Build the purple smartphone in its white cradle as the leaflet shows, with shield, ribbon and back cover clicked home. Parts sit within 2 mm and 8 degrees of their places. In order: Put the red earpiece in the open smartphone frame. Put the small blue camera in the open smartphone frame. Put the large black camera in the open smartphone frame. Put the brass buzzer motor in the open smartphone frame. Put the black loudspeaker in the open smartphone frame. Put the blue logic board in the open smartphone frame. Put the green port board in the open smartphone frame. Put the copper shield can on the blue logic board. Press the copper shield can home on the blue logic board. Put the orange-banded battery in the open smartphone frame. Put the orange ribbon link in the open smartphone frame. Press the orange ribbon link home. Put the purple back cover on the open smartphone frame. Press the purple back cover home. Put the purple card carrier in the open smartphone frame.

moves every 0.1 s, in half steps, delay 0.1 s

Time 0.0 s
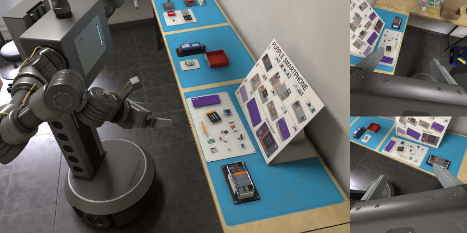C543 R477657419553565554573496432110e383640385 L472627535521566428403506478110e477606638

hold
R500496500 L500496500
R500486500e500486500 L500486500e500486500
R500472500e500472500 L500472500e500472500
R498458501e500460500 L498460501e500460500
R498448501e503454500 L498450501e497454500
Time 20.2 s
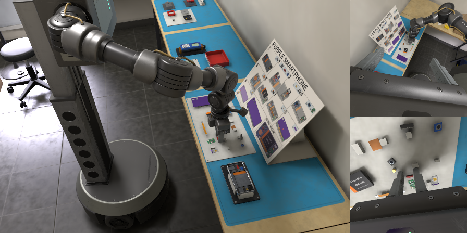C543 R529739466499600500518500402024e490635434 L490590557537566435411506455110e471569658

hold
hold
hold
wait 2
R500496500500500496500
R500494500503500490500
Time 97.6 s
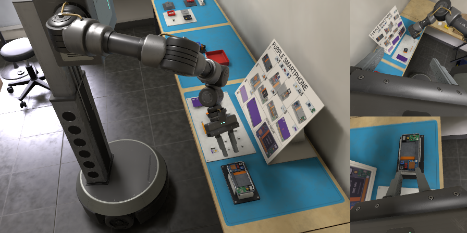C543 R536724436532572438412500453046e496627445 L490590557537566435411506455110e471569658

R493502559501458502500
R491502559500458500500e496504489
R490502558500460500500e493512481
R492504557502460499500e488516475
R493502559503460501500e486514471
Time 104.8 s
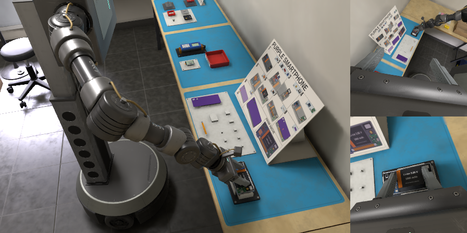C543 R545730413567573512518500402061e453635396 L490590557537566435411506455110e471569658

R501508502
hold
hold
hold
R500498500500500500505
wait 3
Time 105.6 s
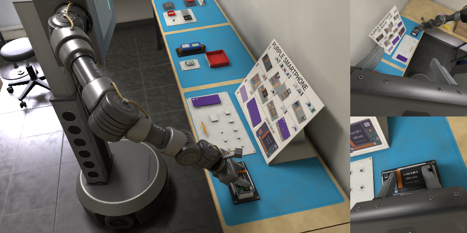C543 R545731413567573513518501402061e453636396 L490590557537566435411506455110e471569658

hold
hold
hold
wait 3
R498488501
R496476506500500500528
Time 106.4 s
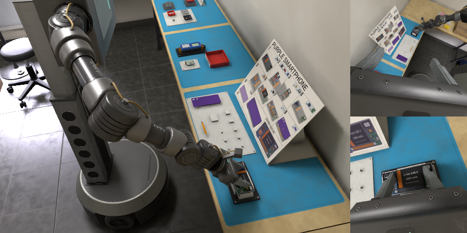C543 R545730413567573513518501402066e453636396 L490590557537566435411506455110e471569658

R489468526e490474491
R477470552
R466482578499500503500
R458496596
R455504604
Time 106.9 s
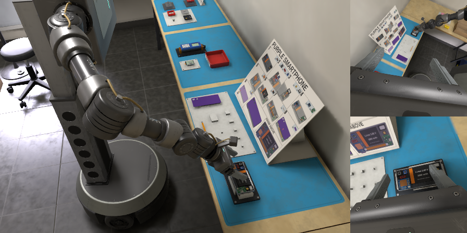C543 R540724425567574512518500402094e451632394 L490590557537566435411506455110e471569658

R455506604
R456504606501498502500e526510516
R456504606e533506519
R454504606
R455504604499500503500
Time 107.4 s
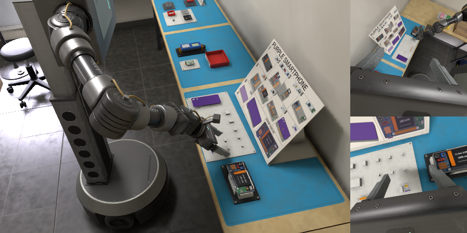C543 R529725451566574513519500402094e457635398 L490590557537566435411506455110e471569658

R454506606
R456506601
R463512586501500502500
R472520565e538528541
R483524539
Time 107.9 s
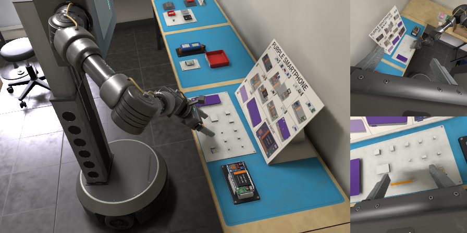C543 R518728476565575512518500402094e468642408 L490590557537566435411506455110e471569658

R493522516
R499514503
hold
hold
hold
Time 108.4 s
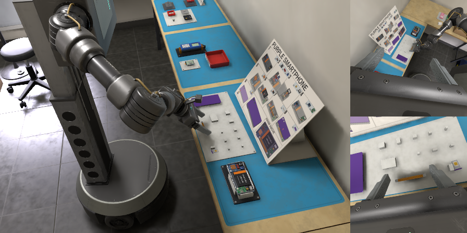C543 R517731479564575512519500402094e469645410 L490590557537566435411506455110e471569658

R498506501
R498514501
R498518501
R500516500
R498512501
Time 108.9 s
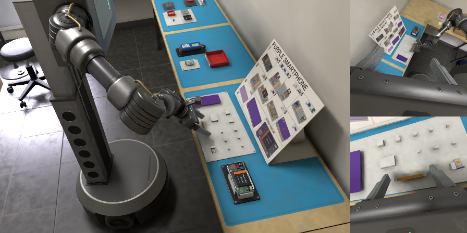C543 R517734479564575512519500402094e469647411 L490590557537566435411506455110e471569658

R498506501
R500502500
hold
hold
R500500500500500500488
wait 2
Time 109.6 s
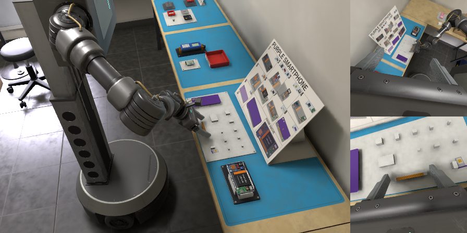C543 R517735479564575513519500402088e469648411 L490590557537566435411506455110e471569658

hold
hold
hold
R500486500
R502474495
R508462476
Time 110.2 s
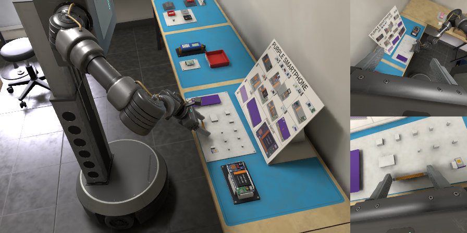C543 R517733479564575512519500402083e469646410 L490590557537566435411506455110e471569658

R514462454
R526470423
R531482404e454458454
R535490392
R536492391
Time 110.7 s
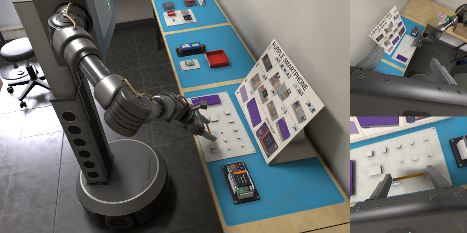C543 R523726460564575513519500402083e459636400 L490590557537566435411506455110e471569658

R535494392
R535494392
R535494392
R536492391e474482484
R535494394e483484490
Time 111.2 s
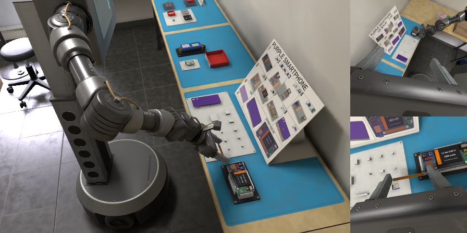C543 R532725432564576513519501402083e449632393 L490590557537566435411506455110e471569658

R534496396e489490494
R529504411
R522512431
R511520461
R504520483
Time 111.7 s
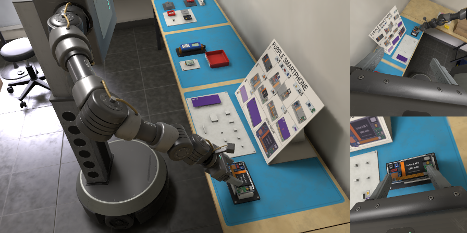C543 R538727412564576513519501402083e448632393 L490590557537566435411506455110e471569658

hold
R501504502
R501500502
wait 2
R500502500
R500506500
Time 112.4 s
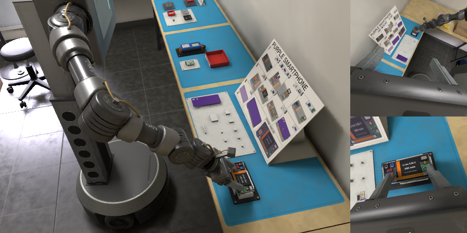C543 R538729412564575513519500402083e449633393 L490590557537566435411506455110e471569658

hold
R499504503
hold
hold
hold
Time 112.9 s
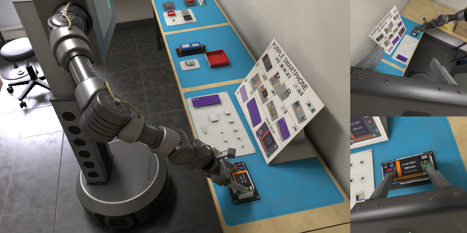C543 R538730412564575513519500402083e449633393 L490590557537566435411506455110e471569658

R499500498
hold
hold
hold
R500500500500500500504
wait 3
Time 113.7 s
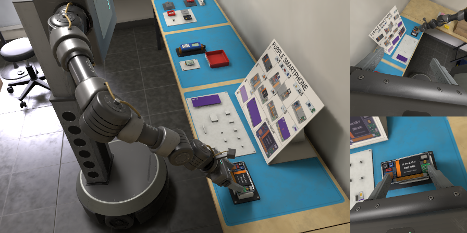C543 R538730412564575513519500402087e449633393 L490590557537566435411506455110e471569658

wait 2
R498496501
R499494503500502500460
R499494513498510501500
R499498524497518499500
R500498532497524499500
R499500530497524499500
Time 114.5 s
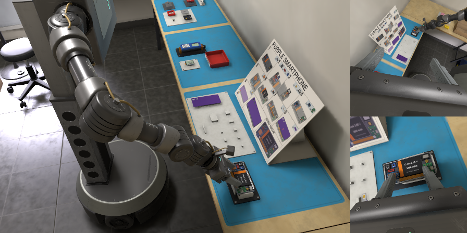C543 R538729415565575506510499401050e450633394 L490590557537566435411506455110e471569658

R500500522497516499500
R499504509
R500506500
R500508500
R500510500
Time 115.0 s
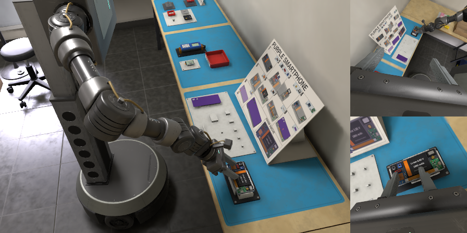C543 R538730419566575499501498400047e452635395 L490590557537566435411506455110e471569658

R500510500
R500512500
R500516500
R499520498
R497524499
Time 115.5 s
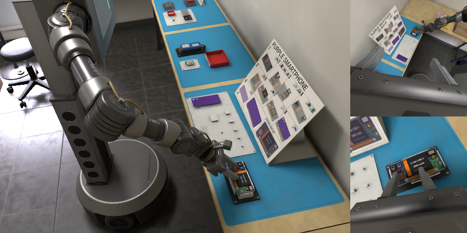C543 R538730419567574499501498400047e452635395 L490590557537566435411506455110e471569658

R497528499
R497532499
R497536499
R497540499
R497540499498500507500
